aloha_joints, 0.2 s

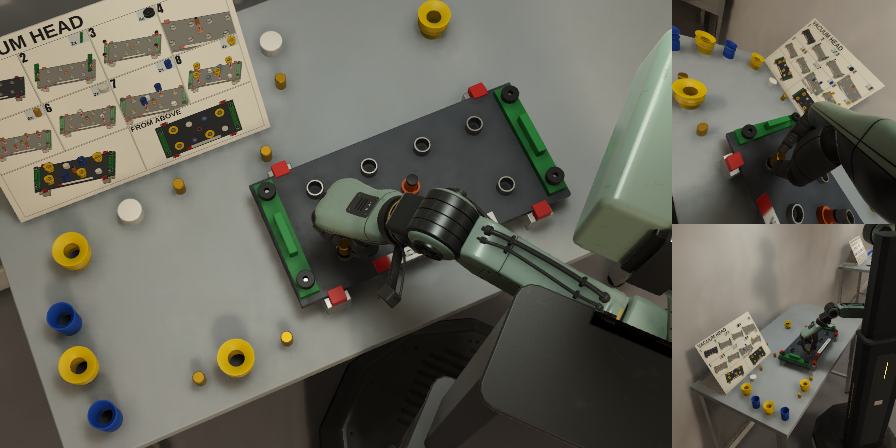R joints -85 -27 124 -3 -60 4, 98 318 946, 0 0 -100, 16 99 0, 4, tips 20 41 148, 22 73 150, 8 54 76, -14 51 67. Torso joints 837. Base. Camera -296 164 2245, 30 13 -94, 41 -91 1
[-1.477, -0.465, 2.160, -0.045, -1.050, 0.074, 0.03, 0.020, 0.041, 0.148, 0.022, 0.073, 0.150, 0.008, 0.054, 0.076, -0.014, 0.051, 0.067, 0.837, 0.000, 0.000, 0.000]

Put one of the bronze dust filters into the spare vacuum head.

[-1.473, -0.463, 2.144, -0.043, -1.036, 0.071, 0.00, 0.021, 0.052, 0.145, 0.023, 0.061, 0.147, 0.008, 0.054, 0.076, -0.014, 0.051, 0.068, 0.837, 0.000, 0.000, 0.000]
